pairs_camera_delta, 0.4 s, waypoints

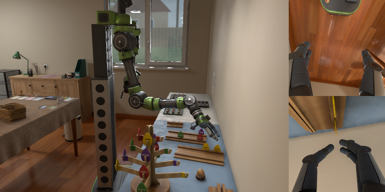R 400 230 1217, 65 76 1, 30 -27 92, 14, tips 0 -16 146, 12 15 147, -12 15 147. L -152 10 2112, 0 97 24, -100 -1 5, 126, tips 0 75 145, 12 -74 147, -12 -74 147. Base. Camera 1404, 0 -97 -24

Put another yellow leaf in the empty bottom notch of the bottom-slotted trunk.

R: position x=+1 y=+35 z=+10 rotation rx=+0.5 ry=+0.4 rz=+0.4 grip=-1 thumb thumb_x=+0 thumb_y=+0 thumb_z=+0 index index_x=+0 index_y=-1 index_z=+0 middle middle_x=+0 middle_y=+0 middle_z=+0 | L: position x=+0 y=+0 z=+0 rotation rx=+0.1 ry=+0.0 rz=+0.0 | base forward=+0 left=+0 turn_left=+0.0
